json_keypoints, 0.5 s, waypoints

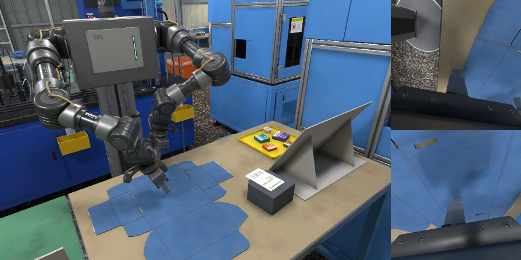R 546 18 33, -4 39 -92, -100 -8 1, 0. L 348 52 34, -1 -19 -98, 100 8 -2, 0. Base. Camera 1286 -211 633, -81 39 -43, 45 89 -4
{"right": {"points": [550.3, -28.3, 143.4, 555.8, 18.8, 32.7, 535.8, 17.2, 32.8]}, "left": {"points": [348.8, 74.3, 152.3, 358.1, 52.7, 34.2, 338.2, 51.2, 34.6]}, "base": [0.0, 0.0, 0.000]}

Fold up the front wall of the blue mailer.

{"right": {"points": [550.0, -27.7, 122.6, 555.4, 19.3, 11.9, 535.5, 17.7, 12.1]}, "left": {"points": [353.1, 75.2, 140.7, 362.6, 53.3, 22.7, 342.7, 51.8, 23.1]}, "base": [0.2, 0.0, 0.000]}
